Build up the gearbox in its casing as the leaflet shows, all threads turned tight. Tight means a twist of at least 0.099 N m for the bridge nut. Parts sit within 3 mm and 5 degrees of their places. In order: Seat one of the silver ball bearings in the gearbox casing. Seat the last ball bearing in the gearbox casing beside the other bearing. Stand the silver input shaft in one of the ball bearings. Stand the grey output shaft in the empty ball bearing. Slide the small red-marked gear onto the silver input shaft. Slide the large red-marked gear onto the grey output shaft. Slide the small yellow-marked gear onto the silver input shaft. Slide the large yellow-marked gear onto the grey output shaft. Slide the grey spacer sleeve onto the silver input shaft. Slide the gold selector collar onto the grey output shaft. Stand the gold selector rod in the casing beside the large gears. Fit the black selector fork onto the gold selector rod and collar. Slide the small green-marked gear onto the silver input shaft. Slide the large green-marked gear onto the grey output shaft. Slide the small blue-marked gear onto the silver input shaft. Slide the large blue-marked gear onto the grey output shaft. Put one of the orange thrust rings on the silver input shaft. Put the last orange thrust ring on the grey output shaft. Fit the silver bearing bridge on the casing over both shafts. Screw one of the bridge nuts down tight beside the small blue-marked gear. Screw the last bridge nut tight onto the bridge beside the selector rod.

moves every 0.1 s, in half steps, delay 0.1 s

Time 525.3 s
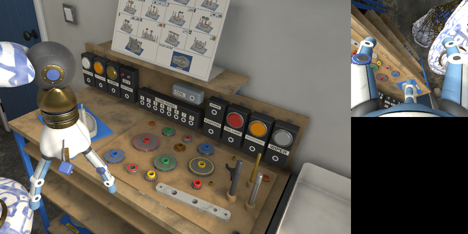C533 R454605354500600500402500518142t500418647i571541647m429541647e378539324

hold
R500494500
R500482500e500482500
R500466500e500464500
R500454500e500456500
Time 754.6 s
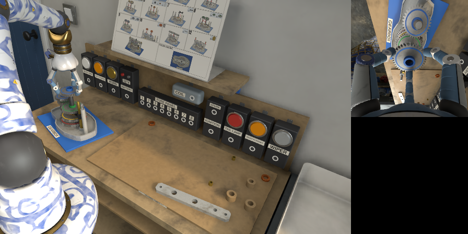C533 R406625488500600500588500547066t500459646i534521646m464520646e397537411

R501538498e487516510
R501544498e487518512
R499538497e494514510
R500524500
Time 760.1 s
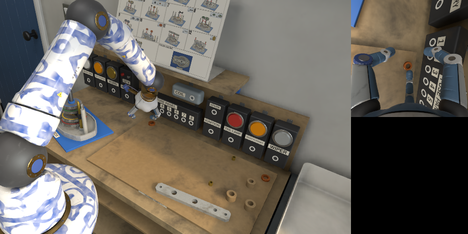C533 R476651494480583553579481559069t500457645i537522646m463521645e451541417

hold
hold
R500510506
R501522513
R500528515
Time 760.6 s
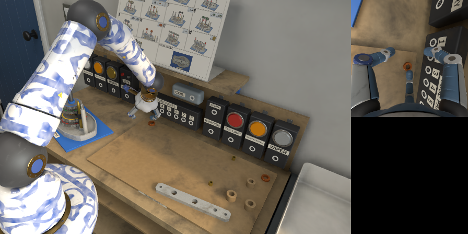C533 R476653496480583553579481559069t500457645i537522646m463521645e452543418

R499528513
R500524506
R502522501
R502514501
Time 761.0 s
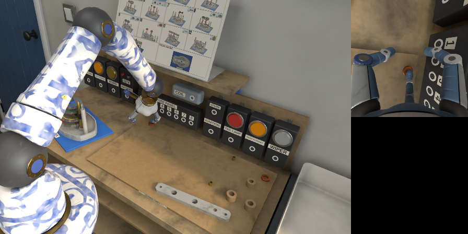C533 R476658498480583553579481559069t500457645i537522646m463521645e453546421

R500508500
R498502495
R494502489
R487500480m498499500
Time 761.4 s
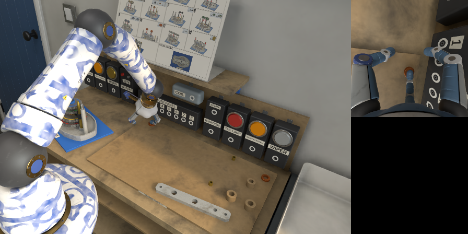C533 R475659497481583553579481559069t500457645i537522646m464522645e454547421

R480500468m497499500
R476500462
R476502462500500500500
R476502464m498498500
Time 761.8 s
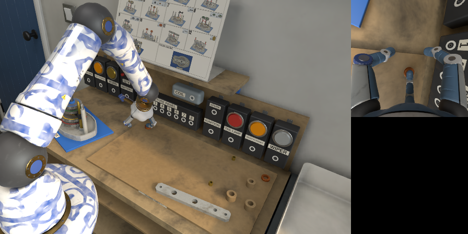C533 R471659490481583553579480559069t500457645i537522646m463522645e454543418

R476502464e494482489
R476500462m497498501
R476500462
R477502465
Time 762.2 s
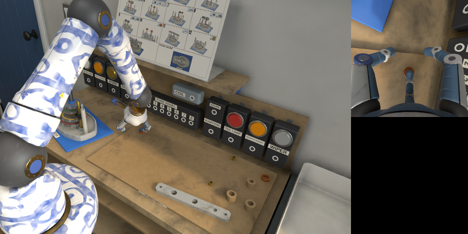C533 R466659482481583553579480558069t500457645i537522646m463522645e453539414

R479502468
R484502476
R491500485m497498500
R497496497
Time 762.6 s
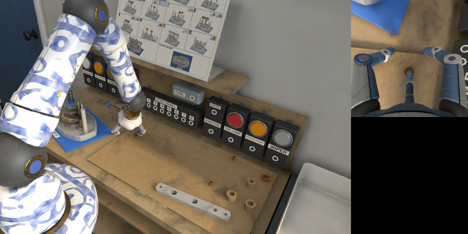C533 R462659476481583553579480558069t500457645i537522646m463521646e453535411

R500492500
R500484500
R498476499m501501500
R500470496m502502500
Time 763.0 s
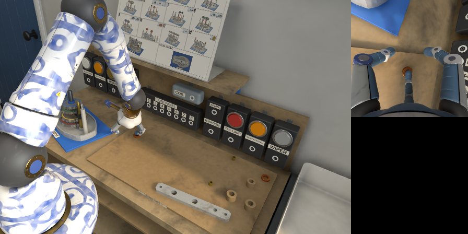C533 R462656476481583553579481559070t500457645i537522646m461520646e452533410

R503470493
R502482494
hold
R500500500
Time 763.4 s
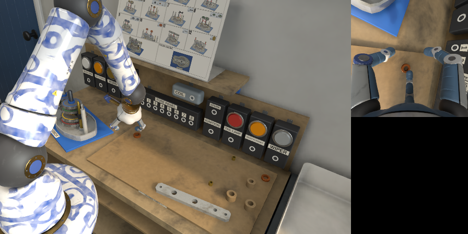C533 R462652475481583553579481558070t500457645i537522646m462522646e450530407

hold
R500498500t500503497i498499497m503498497
R502494501494500498500t500507492i494496490m508495490
R504490500489500496500t500511489i491494488m510494488
R510492497483500493500t500511491i491494491m509495491
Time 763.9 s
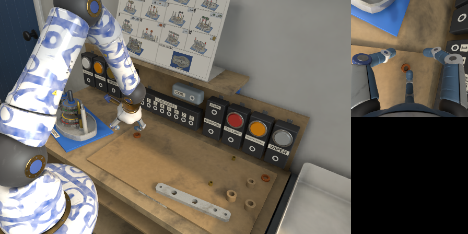C533 R462651475481584552579481559061t500461642i533520642m467519642e450530407

R514496497479500494500t500505499i500500501m500500501
R517500496473500491500t500500502i497498501m503498501
R517506494470500488500t500494502i498499498m502499498
R517510496470500488500t500499496i499499496m501499496
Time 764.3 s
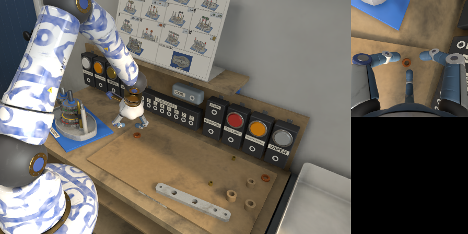C533 R465651474485591538578487562046t500470636i528516636m473516636e443530409

R515514500468500487500t500503496i500500497m500500497
R513518501468500487500t500505497i499499499m501499499
R509520504468500487500i498499500
R507518505474500490500
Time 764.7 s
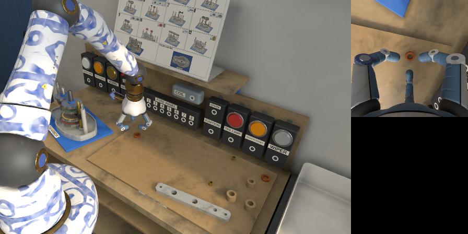C533 R469654472495599514577495564041t500471632i525514632m475514632e431539420

R505516504480500490500t500501500
R502514501487500495500
R501510503
R501506503
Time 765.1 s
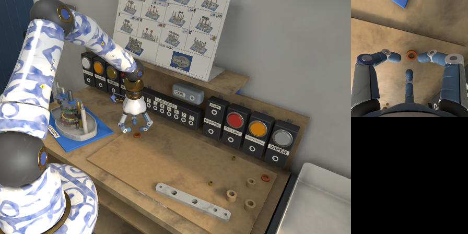C533 R470657473500600501576500565039t500472632i524514632m476513632e428544425

hold
hold
hold
hold
R503510499
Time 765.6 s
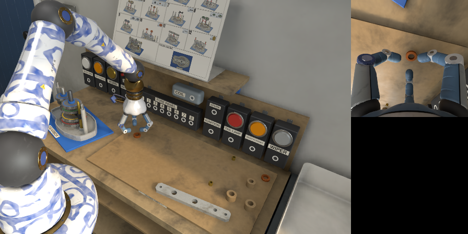C533 R470658473500600500576500565039t500472632i524514632m476513632e428545425

R505522498
R506530500
R504530501
R504526501
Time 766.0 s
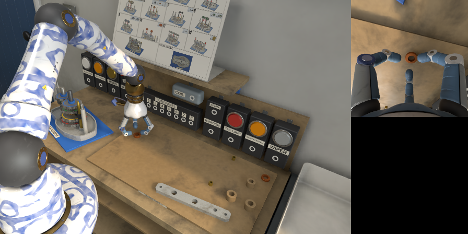C533 R471662473500600500576500565039t500472632i524514632m476513632e429547427

R504518501
R503512503
R501508503
R500504500498502499500
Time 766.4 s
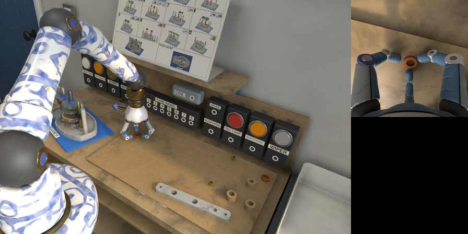C533 R472667474500600500576500565039t500472632i524514632m476513632e430550429

hold
R500502500500500500500
Rt500500501
Rm500501501
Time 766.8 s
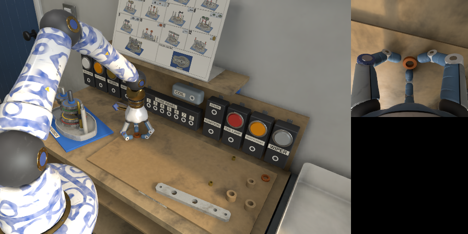C533 R472667474500600500577500564039t500472632i523513632m476513632e430551429

Rt500502501i498499501m502500501
Rt500505500i496498500m504498500
Ri496498500m504498500
Rt500504500i496498500m504498500
Ri496498500m504498500
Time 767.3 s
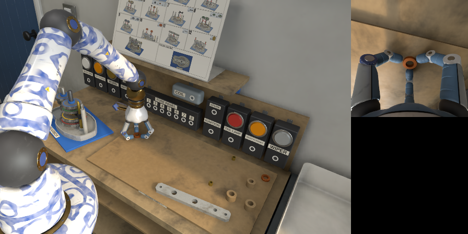C533 R472667474500600500577500564031t500477632i520512632m479512632e430551429

Rt500502500i496498500
Rt500503500i500500501m500500501
Rt500499500i499499500m501500500
Rt500501499i496498498m504498498
R501502498t500502498i495497497m506497497
R499500497
R495490496t500503499i494497498
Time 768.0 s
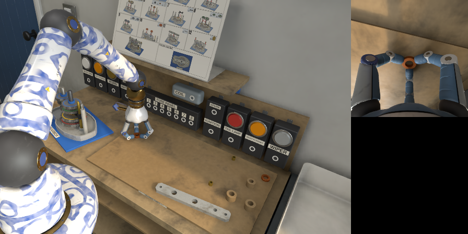C533 R472667473500600500577500564025t500479632i518510632m482510632e430550429

R490480492
R477474478
R460468466
R440458461e453452462
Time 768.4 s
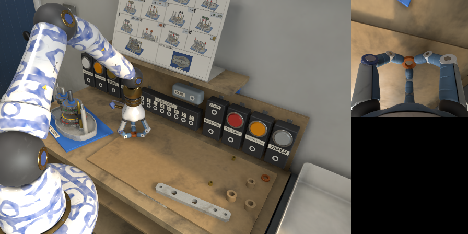C533 R468663470500600500577500564025t500479632i517510633m482510632e428547426

R427450466
R425438487
R431428511
R434420530
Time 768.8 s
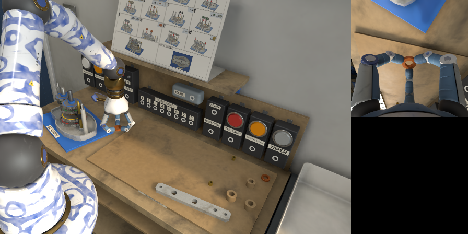C533 R451649466500600501577500564025t500479632i517510633m482510632e416534415

R439420538
R445422545
R446420549
R447420552
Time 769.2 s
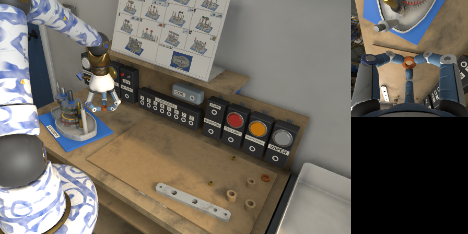C533 R440634474500600500577500564025t500479632i517510633m482510632e411531410

R449422551
R450422553e482510508
R448424554
R441434556
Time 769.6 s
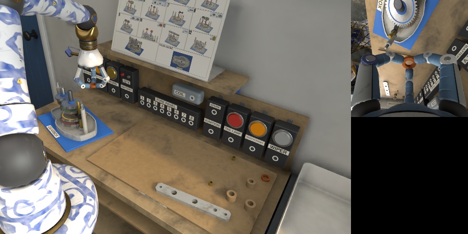C533 R429616485501600500577500564025t500479632i517510633m482510632e407531410

R434448556
R425484547i494497496m505497498
R420524539
R422558527
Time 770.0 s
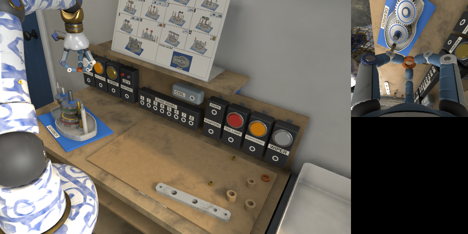C533 R412610497501600499577500564025t500479632i517509632m482510632e402540417

R433574516
R444568510
R458552507
R473536504
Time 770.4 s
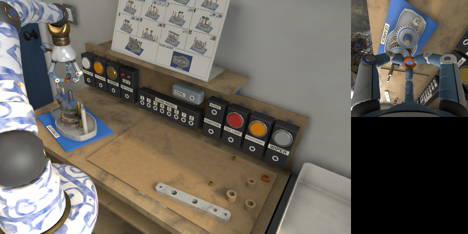C533 R401623499501600499577500564025t500479632i517509632m482509632e398545419

R484520502
R491508501
R497502501
hold
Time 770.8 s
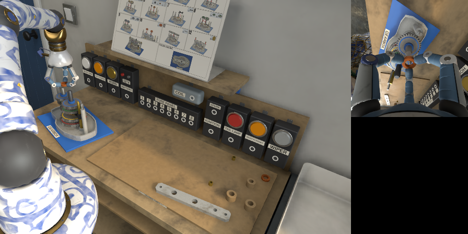C533 R397628500500600500577500564025t500479632i517509632m482509632e396548420

hold
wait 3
R490504503
R481508503497500501500
R484512502496500500500e490522509
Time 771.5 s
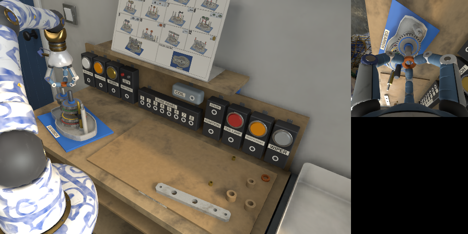C533 R397628500500600500577500564025t500479632i517509632m482509632e395548421

R495514502
R497512501
R500510500
R501510498
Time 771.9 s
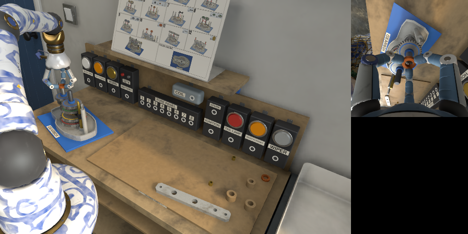C533 R395630501500600498577501564025t500479632i517509632m482509632e394552422

R501510498
R500514500
R502518501
R502520501
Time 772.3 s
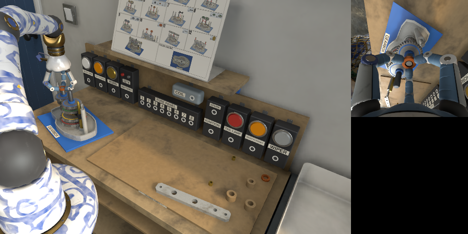C533 R395633501500600498577501564025t500479632i517509632m482509632e394553422

R503520499
R501516498
R500510500
hold
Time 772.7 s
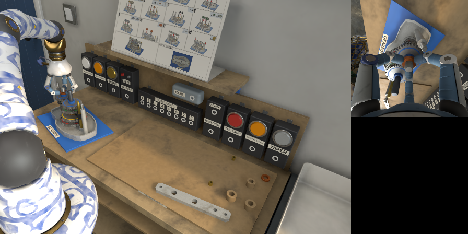C533 R395637501500600498577501564025t500479632i517509632m482509632e393554423

Ri496497497m506498497
hold
hold
Rt500502499i497499499m503499499
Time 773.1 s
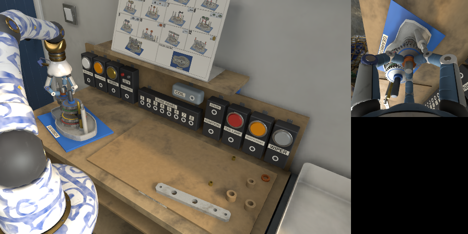C533 R395638501500600498577501564025t500479632i517509632m482510632e393554423

R500498500t500499500i499500500m500499500
R500496500i500501500m499500500
R500494500t500498500i501501500m498501500
R503480499t500498500i502501500m498501500
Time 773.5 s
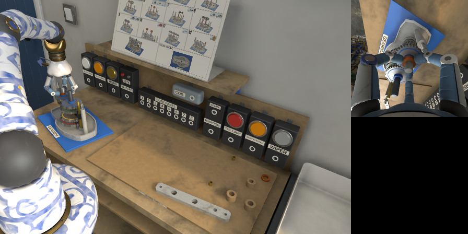C533 R395638501500600498577501564027t500477632i518510632m481510633e393554423

R503468499t500497500i502501500m498502500
R500474500t500498500i503502500
hold
hold
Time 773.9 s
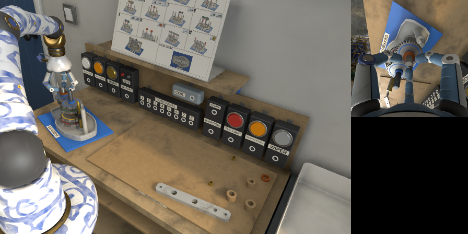C533 R395633501500600498577501564032t500475632i520511632m479512633e394552422

hold
R501488498
R500474500
R500460500m500501500
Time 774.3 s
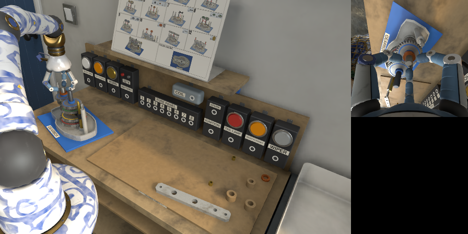C533 R395631501500600498577501564034t500475632i522512632m479512633e394551422

R501452498
R500450500
R500458500
R500476500
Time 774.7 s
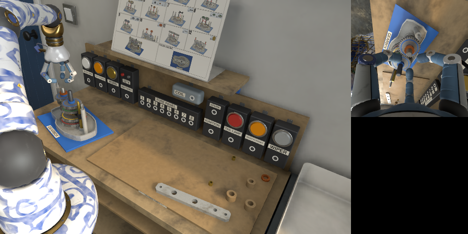C533 R395621501500600498577501564034t500474632i522512632m479513633e396549421

R500490500
hold
hold
B500499500
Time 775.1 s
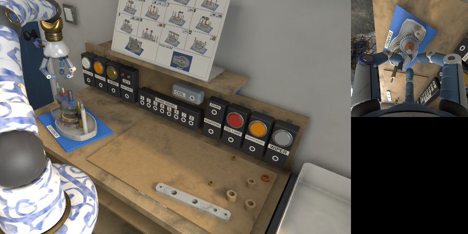C533 R395619501500600498577501564034t500474632i522512632m479513633e396549421

B500491500
B501477500
B501462500
B501454500
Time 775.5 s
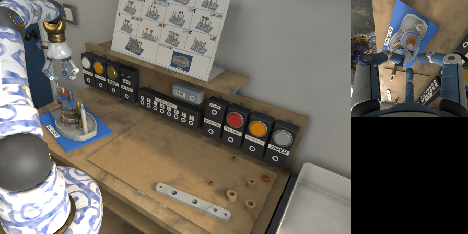C533 R400619497500600498577501564034t500474632i522512632m479513633e400549419

B501451501
B501455501
B500465500
B500479500
